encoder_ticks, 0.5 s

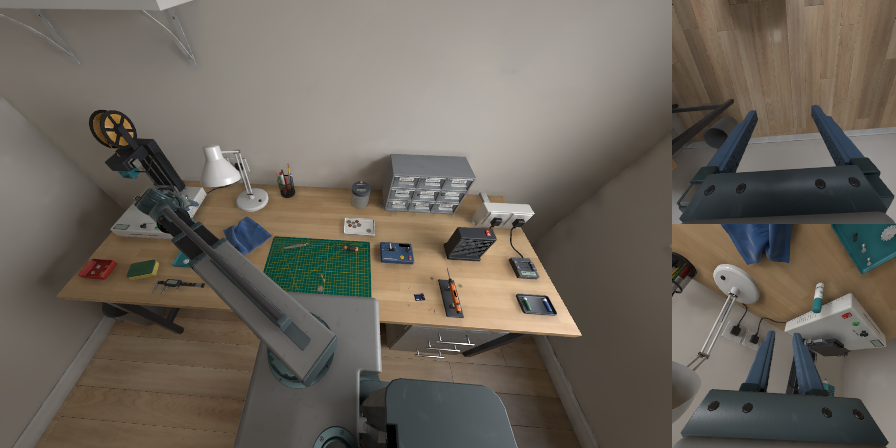R joints 34 75 75 -27 -55 27, 567 -631 242, 26 -63 -73, 82 55 -18, 26. L joints 0 162 180 0 -90 0, 793 169 179, 0 0 -100, 0 100 0, 80. Torso joints 708. Camera -32 -77 873, 4 -63 -78, -100 -7 0
2440,75,75,1742,1419,2350,26,2048,162,180,2048,1024,2048,80,708

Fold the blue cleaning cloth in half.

2437,73,73,1730,1427,2359,26,2048,162,180,2048,1024,2048,80,650
